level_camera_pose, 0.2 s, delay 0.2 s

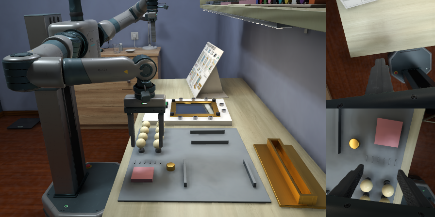R -67 437 818, -1 100 1, -100 -1 5, 82. L -65 210 1750, 0 100 0, -5 0 -100, 0. Base. Camera 512, -1 36 93, 100 3 0
R483609455499600501400499505082 L484552687500600500495500400000 B500500500

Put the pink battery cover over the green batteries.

R481617432499600500400499505082
